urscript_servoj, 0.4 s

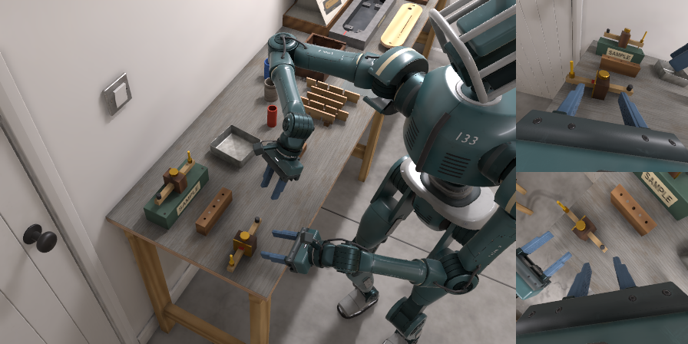R joints 87 63 -91 127 -113 79 69, 435 -237 151, 38 0 -93, -5 -100 -2, 40. L joints 20 -2 -34 90 -136 45 -34, 507 -129 80, 46 -82 -34, -87 -49 1, 62. Torso joints 437. Base. Camera 932 402 1149, -38 -54 -75, -82 58 1
servoj([1.5238, 1.1069, -1.5856, 2.2215, -1.9751, 1.3751, 1.2101]) # right
rq_move(161) # right
servoj([0.3551, -0.0274, -0.5915, 1.5762, -2.3677, 0.7869, -0.5916]) # left
rq_move(110) # left
set_torso([0.437])
set_base([0.000, 0.000, 0.0000])

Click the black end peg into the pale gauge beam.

halt
